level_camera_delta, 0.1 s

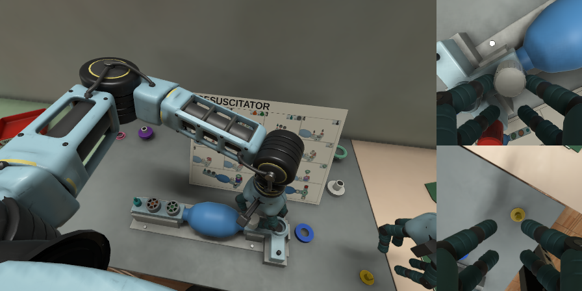R 354 454 97, 0 100 0, 32 0 -95, 23, tips 19 -20 131, 19 20 131, -19 20 131, -19 -20 131. L 95 491 198, 0 100 -1, -76 0 65, 26, tips 18 22 130, 19 -21 131, -19 -18 130, -19 17 130. Base. Camera 585, 0 77 64, 100 0 0

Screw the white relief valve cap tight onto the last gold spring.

R500500500500500500501t500500500i500500500m500500500r500500500 L501501498500514500484t500493499i500509498m500505499r500495499 B500500500
